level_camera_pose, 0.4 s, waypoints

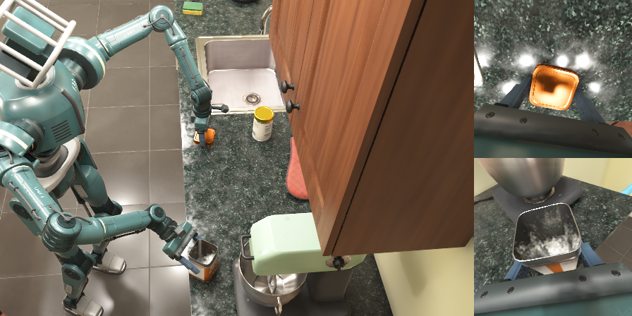R -37 1439 815, 74 57 -37, -45 0 -89, 74. L -53 1480 1392, 5 100 0, -12 0 -99, 81. Camera 1498, 4 76 65, 100 -5 0
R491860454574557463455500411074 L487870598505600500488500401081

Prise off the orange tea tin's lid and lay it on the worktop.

R491860454573557463455500411105 L487871598506600501487501401103
